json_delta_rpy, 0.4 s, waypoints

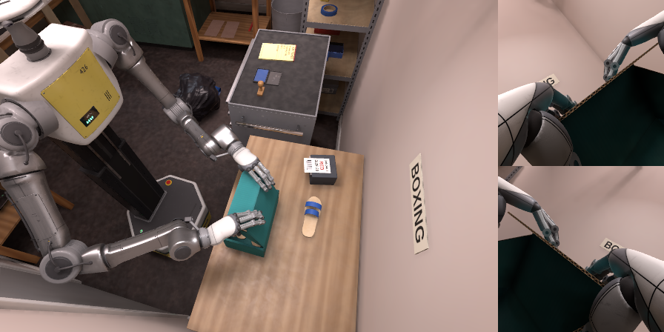R 733 -162 214, 54 41 -73, 55 48 68, 104, tips 9 -7 133, 25 113 134, 6 113 135, -11 114 131. L 721 -2 215, 60 -32 -73, -62 39 -68, 104, tips 9 11 133, 24 -115 134, 7 -113 136, -11 -113 132. Base. Camera 881 -419 1083, -22 47 -85, 94 33 -6

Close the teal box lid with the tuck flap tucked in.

{"right": {"position": {"x": -29.5, "y": -12.6, "z": -26.0}, "rotation": {"roll": -0.4, "pitch": -13.3, "yaw": 0.1}, "grip": 0.98, "thumb": {"thumb_x": -0.3, "thumb_y": 1.0, "thumb_z": 0.1}, "index": {"index_x": 0.1, "index_y": -0.5, "index_z": 0.1}, "middle": {"middle_x": 0.1, "middle_y": 1.1, "middle_z": 0.2}, "ring": {"ring_x": -0.3, "ring_y": 0.8, "ring_z": 0.0}}, "left": {"position": {"x": -31.7, "y": 5.8, "z": -28.0}, "rotation": {"roll": 2.5, "pitch": -12.7, "yaw": -0.6}, "thumb": {"thumb_x": 0.0, "thumb_y": -2.0, "thumb_z": 1.0}, "index": {"index_x": 1.3, "index_y": 4.7, "index_z": 2.3}, "middle": {"middle_x": 0.0, "middle_y": -0.1, "middle_z": 0.0}, "ring": {"ring_x": 0.1, "ring_y": 0.8, "ring_z": 0.0}}, "base": {"forward": -0.1, "left": 0.4, "turn_left": 0.0}}
